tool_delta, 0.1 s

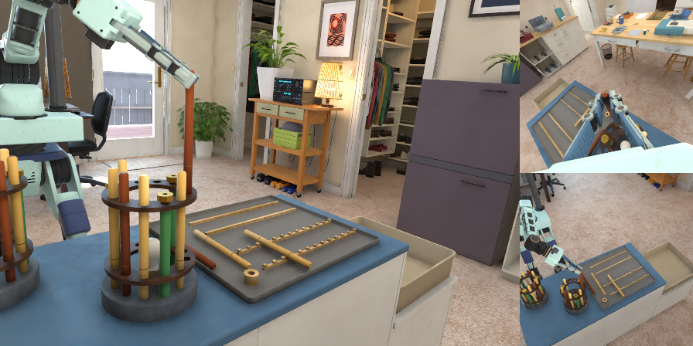R -127 10 657, 82 57 -3, -3 -1 -100, 15. Base. Camera 1131, 2 25 97, 100 -7 0

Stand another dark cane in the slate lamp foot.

R497500502500500500485 B500500500
